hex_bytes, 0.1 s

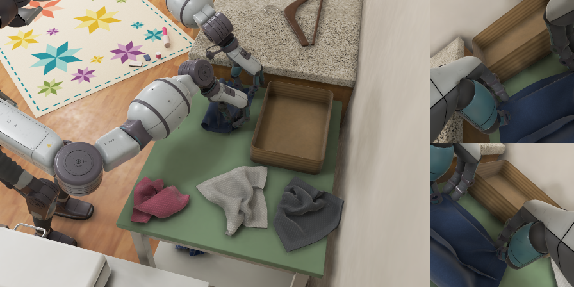R 53 1042 998, 0 100 0, 100 0 -4, 0, tips 21 54 151, 31 69 154, 6 67 152. L 107 1043 1159, -1 100 0, -96 -1 27, 18, tips 21 -39 152, 32 -78 155, 6 -76 155. Camera 1079, 0 76 65, 100 1 0

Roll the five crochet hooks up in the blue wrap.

800800800800800800FFF8008008008008008008008008008067FC810800800800B3E8008008008008008008017EB802
